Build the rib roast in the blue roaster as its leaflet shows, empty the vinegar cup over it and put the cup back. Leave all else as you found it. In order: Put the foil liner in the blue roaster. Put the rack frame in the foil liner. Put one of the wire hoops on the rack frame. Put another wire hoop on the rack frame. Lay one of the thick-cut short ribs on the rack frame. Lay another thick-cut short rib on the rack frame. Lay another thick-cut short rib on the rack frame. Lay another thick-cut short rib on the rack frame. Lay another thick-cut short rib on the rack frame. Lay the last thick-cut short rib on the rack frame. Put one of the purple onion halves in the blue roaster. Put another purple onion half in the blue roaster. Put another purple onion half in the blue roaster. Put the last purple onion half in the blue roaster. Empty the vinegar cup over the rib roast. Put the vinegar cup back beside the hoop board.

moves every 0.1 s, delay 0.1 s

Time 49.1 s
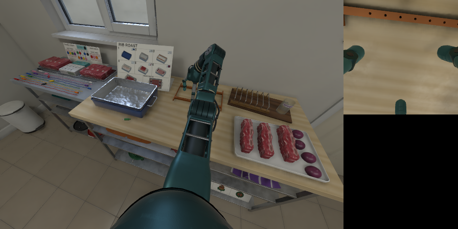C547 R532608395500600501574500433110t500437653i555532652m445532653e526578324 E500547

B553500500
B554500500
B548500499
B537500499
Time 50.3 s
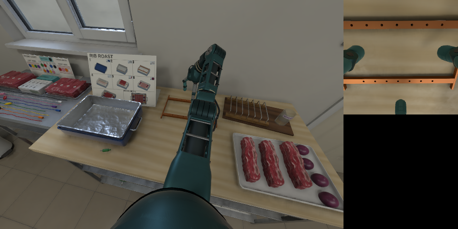C547 R532609394500600500574500433110t500437653i555532652m445532653e526577323 E500547

R497495496
R498498498
hold
hold
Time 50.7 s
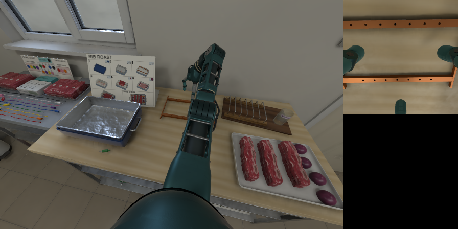C547 R532609394500600500574500433110t500437653i555532652m445532653e527577325 E500547

hold
hold
hold
hold
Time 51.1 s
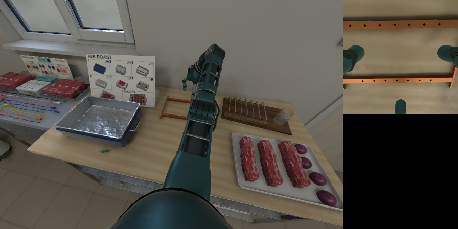C547 R532609394500600500574500433110t500437653i555532652m445532653e527578325 E500547

R494511502
R488521504500499500500
R485524504
R487520504500499500500
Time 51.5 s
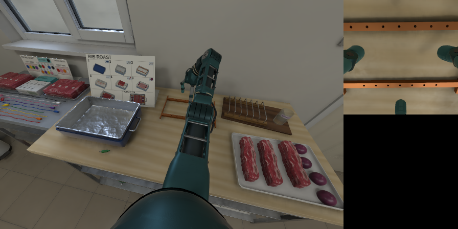C547 R529614395500600500574500433110t500437653i555532652m445532653e525580324 E500547

R493512502500499500500
hold
hold
hold
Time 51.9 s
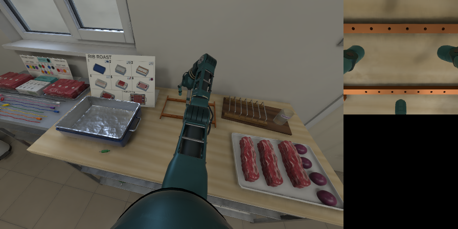C547 R526619396500600500575500434110t500437653i555532652m445532653e523584324 E500547

R503511499
R506522498
R507525497
R505522498
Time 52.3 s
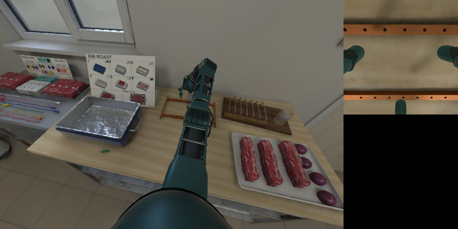C547 R528625395500600500575500434110t500437653i555532652m445532653e524587323 E500547

R502518499
R501515499
R501514499
R500514500
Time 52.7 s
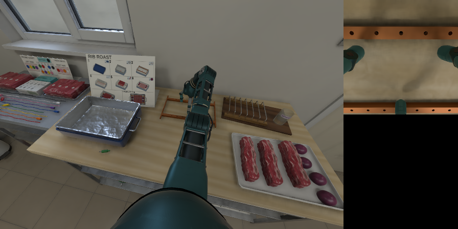C547 R529632394500600500575500434110t500437653i555532652m445532653e524591322 E500547

R500508500
hold
hold
Rt500496500i503502500m497502500
Rt500490500i508505500m492505500
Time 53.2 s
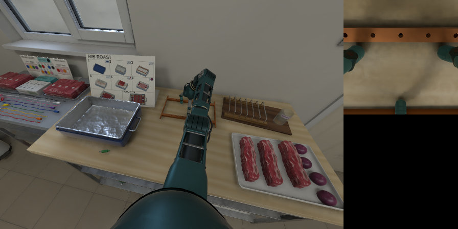C547 R529635394500600500575500434110t500437653i555532652m445532653e524593321 E500547

Rt500488500i513507500m487507500
Rt500482500i515509500m485509500
Rt500487500
hold
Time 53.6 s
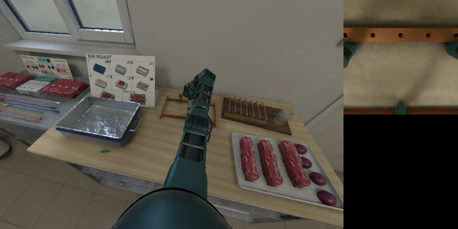C547 R529635394500600500575500434138t500423653i567539652m432539653e524593321 E500547

Rt500494498i505503499m493504498
Ri506503499m492505497
R500501501i506503498m490506496
Rt500495497i506504497m489506495
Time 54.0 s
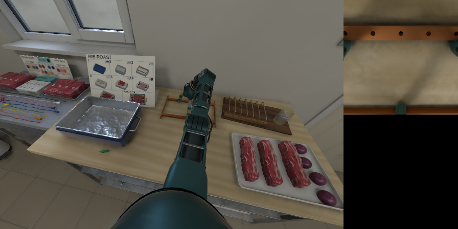C547 R529635394500600500575500434144t500418653i570541654m433538655e524593321 E500547

Rm488507495
Ri507504497m487508494
Rt500494498m485508494
Ri508505497m484509493
Rt500493498i508505496m483510492
R500499501i509505495m482510490
R500494501m481511490e500494499
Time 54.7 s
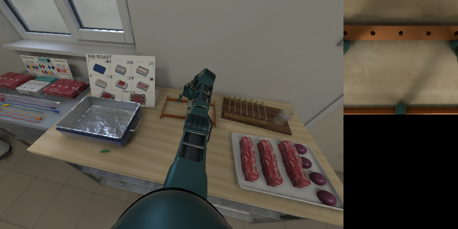C547 R529635394500600499575499434144t500417653i571541654m433538656e524592322 E500547

R500485501i510506495m479512489e500486499
R500476500m478513488e501479500
R500471499t500495498i509505495m476514487e501476501
R500472499i510505495m475514486e501476501
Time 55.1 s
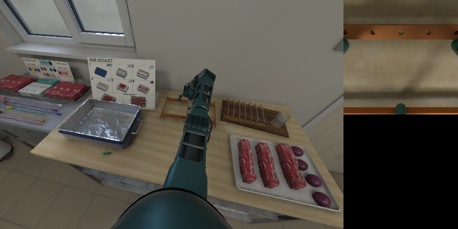C547 R529635394500600500575500434145t500416652i572541653m434538655e524594321 E500547

R500474500t500496498m474515485e501477501
R500479500i510506495m473516485e500479500
R500479500t500496499m472516484e500478500
R500477499t500497499m470517483e500477500
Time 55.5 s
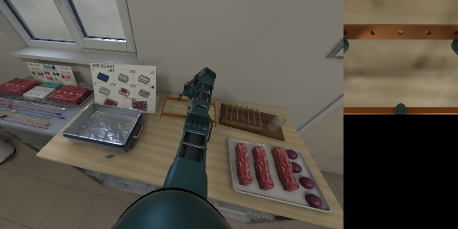C547 R529634394500600500575500434145t500416652i572541653m434538655e524593321 E500547

R500475499i511506494m469518481e500476500
R499477499t500498499m468518480e500477500
R499482500m467519479e500479500
R500489500m466520478e500486500
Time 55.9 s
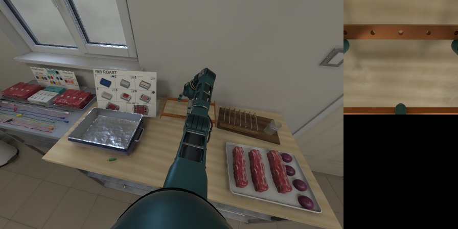C547 R529634394500600500575500434145t500417652i572541653m434538655e524594321 E500547

Rt500498500i512507494m465520477
Rm464521476
Rt500498500m463521475
Ri513508494m462522474
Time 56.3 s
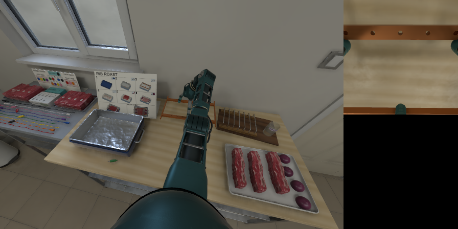C547 R529636394500600500575500434144t500418654i571541653m433539655e524593321 E500547

Ri514508493m462522473
R496497492t500496498
R490496478499500500500t500495498m461522471
R482496465499499499500i515509492m460523471
R477497456499499498500t500494498
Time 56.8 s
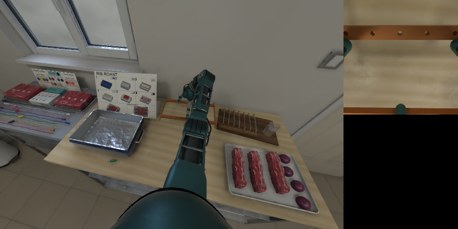C547 R527635390500600500575500434143t500419654i571541654m433539655e523599319 E500547

R472498454500500499500i516509491
R467499456501501500500
R462499460503501501500t500493497
R458499464504501502500i517510490
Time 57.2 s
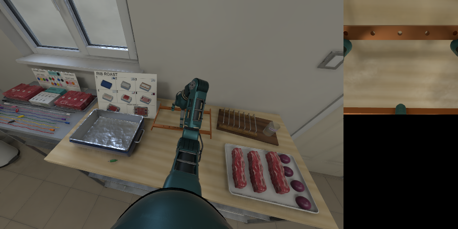C547 R516634372502600502575500434143t500419654i571541654m433539655e516618309 E500547

R454498470504501502500
R450498477i518510490
R448499483499500501500t500492497
R446499488497499501500i518511489
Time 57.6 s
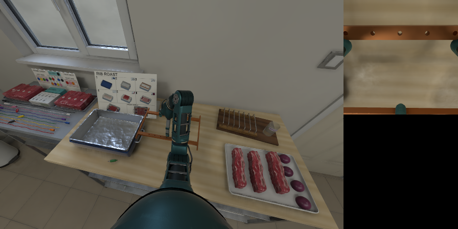C547 R497634360501600508574505433143t500419653i571541653m433539655e506628301 E500547

R445499491496499500500i519511489
R445497494497499500500
R446497496497499500500i520511489
R446498497
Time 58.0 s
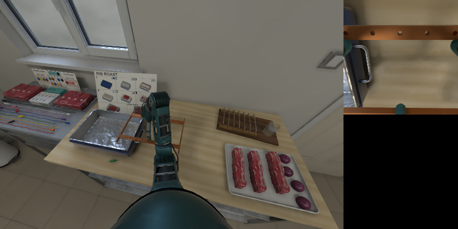C547 R473634355501600504574502433143t500419653i571541653m433539655e492628300 E500547

R446498499499499501500i520512488m461522471
R446498500499499502500i521512488
R447498501i521512487
R447498502499500502500
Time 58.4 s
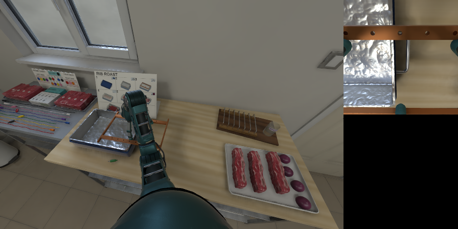C547 R453634355500600501575501434144t500419653i571541653m433539655e479625300 E500547

R453498502i521512487
R462498501
R475498501t500493497
hold
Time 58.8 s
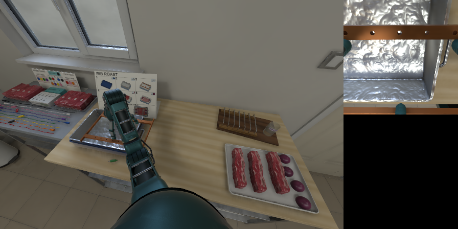C547 R430634355499600500575501433145t500419653i572542653m433539656e469620300 E500547

R499497500i521512487
R501498500500500501500
Rt500494498
hold
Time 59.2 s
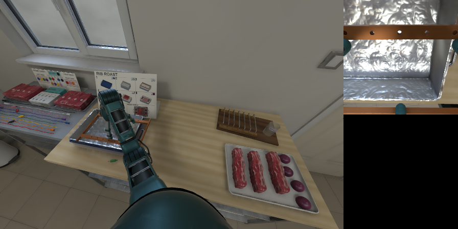C547 R427634356498600500575501434145t500419653i572542653m433539656e467619300 E500547

R499499501
R487501508t500495499
R474503516
R466505521
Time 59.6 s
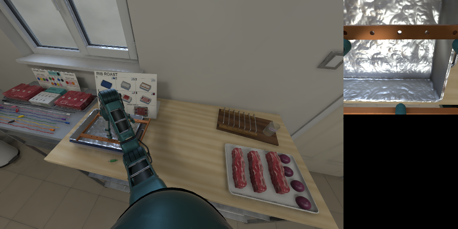C547 R425634357498600500575502434145t500419653i572542653m433539656e466618301 E500547

R465505522
R472505518500501501500i522512487
R481505512500501501500t500495498
R489506506
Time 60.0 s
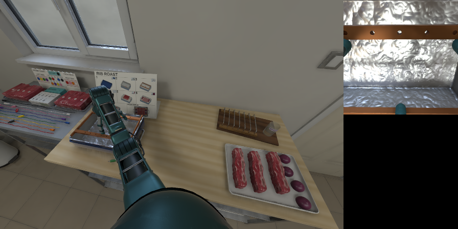C547 R412638366499600499574501433145t500419654i573542653m433538656e459608305 E500547

R495508503t500494498i521512486
R499511501
R500514500t500494498
R500518500t500494497
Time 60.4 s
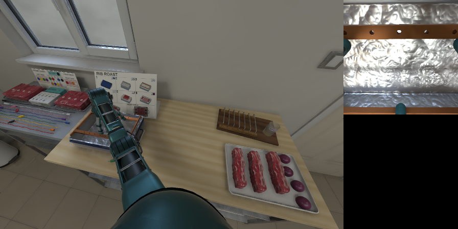C547 R408642368498600499574501433146t500418654i574543652m434538656e458606305 E500547

R501521499
R501526499
R500529500
R500525500i519511488
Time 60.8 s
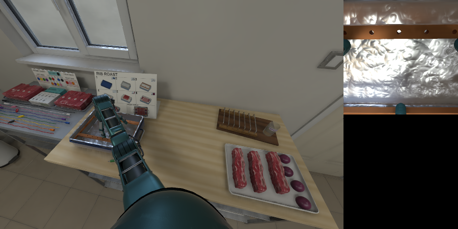C547 R408652367498600500574501433146t500418653i574543652m434538656e459610303 E500547

R501518499
R500508500i518511488
hold
Rt500495498
